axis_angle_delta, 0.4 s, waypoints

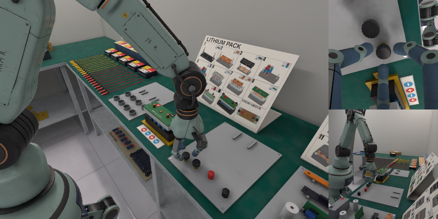R 362 -196 40, 0 0 -100, -64 77 0, 35, tips 0 -26 147, 22 13 147, -22 13 147. Base. Camera 73 -491 490, 48 67 -57, 79 -62 -5

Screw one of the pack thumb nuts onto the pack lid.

position: 0.0 0.0 -0.9; rotation: 0.04 0.07 1.00 0.5; gripper: 1.8; thumb: 0.0 0.9 0.0; index: -0.9 -0.5 0.0; middle: 0.8 -0.5 0.0
base: 0.0 0.0 0.0
